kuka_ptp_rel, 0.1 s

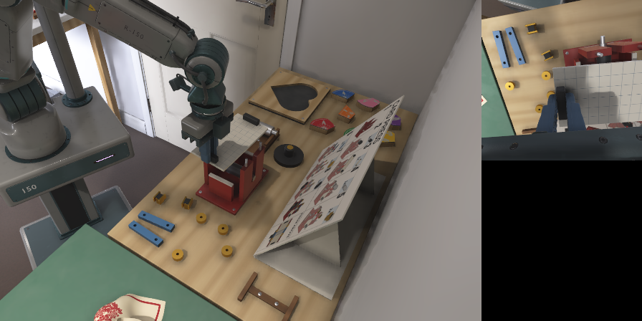R joints -13 26 30 96 -15 62 29, 471 297 191, 0 -1 -100, -33 94 -1, 11. Torso joints 471. Base. Camera 963 11 753, -56 42 -71, 58 82 3

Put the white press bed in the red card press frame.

PTP_REL {A1 -0.41, A2 0.81, A3 -0.25, A4 0.71, A5 -0.57, A6 -1.46, A7 0.15}
GRIP(0.0)
